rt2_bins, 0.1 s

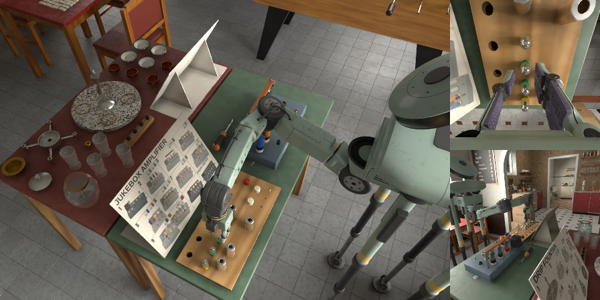R 573 351 75, 0 0 -100, -100 0 0, 34. Base. Camera 303 780 1189, 29 -53 -79, -89 -46 -2

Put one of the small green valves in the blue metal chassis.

0 128 128 122 128 128 128 183 128 128 128
